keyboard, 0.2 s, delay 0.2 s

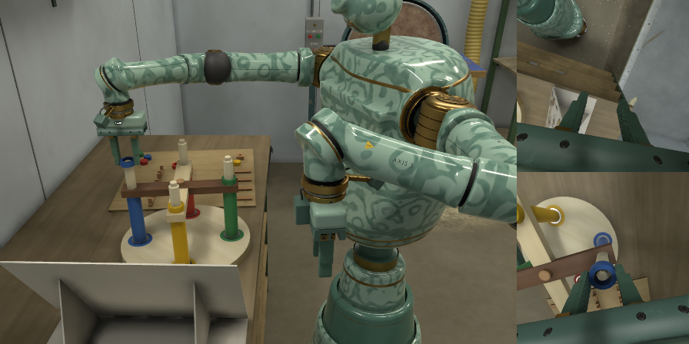R -338 500 1079, 0 100 -1, -100 0 0, 36. L 94 475 627, 1 100 -1, 5 -1 -100, 44. Base. Camera 769, -1 45 89, 100 2 0

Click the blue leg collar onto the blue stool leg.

R> x36
